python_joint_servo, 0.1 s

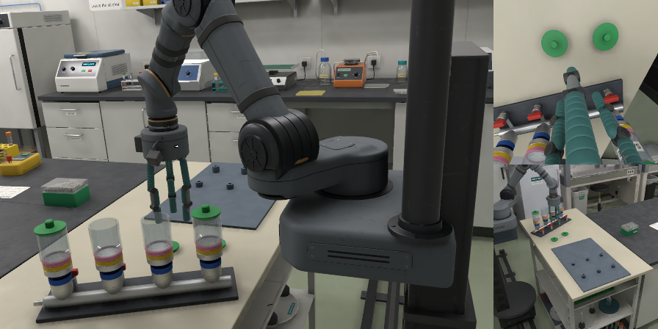R joints -49 79 29 112 -11 46 -7, 465 -49 128, 1 1 -100, -58 -82 -1, 56. Torso joints 769. Base. Camera -38 846 564, 32 -90 -31, -95 -31 -6
arm.servo_j([-0.860, 1.376, 0.504, 1.948, -0.191, 0.800, -0.125])
arm.gripper.move(0.056)
torso.move(0.769)
base.move(0.000, 0.000, 0.000)

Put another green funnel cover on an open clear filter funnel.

arm.servo_j([-0.870, 1.523, 0.573, 1.964, -0.172, 0.698, -0.223])
